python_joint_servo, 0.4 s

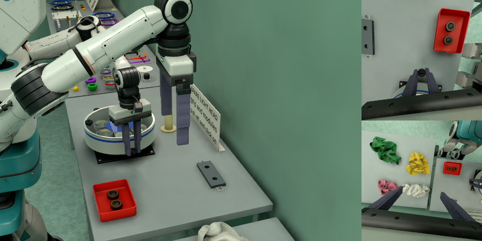R joints 145 43 -126 57 -61 115 -172, 462 -423 403, 0 0 -100, 0 100 0, 128. L joints 107 10 -108 93 -73 75 5, 427 -6 92, 0 -1 -100, -96 -30 0, 25. Torso joints 363. Camera 246 -1251 866, 24 85 -47, 96 -27 0
right.servo_j([2.532, 0.756, -2.193, 0.995, -1.070, 2.013, -3.004])
right.gripper.move(0.128)
left.servo_j([1.872, 0.172, -1.885, 1.617, -1.278, 1.301, 0.088])
left.gripper.move(0.025)
torso.move(0.363)

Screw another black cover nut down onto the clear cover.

right.servo_j([2.533, 0.757, -2.193, 0.997, -1.070, 2.012, -3.004])
left.servo_j([1.989, 0.208, -1.936, 1.621, -1.166, 1.294, 0.853])
left.gripper.move(0.015)
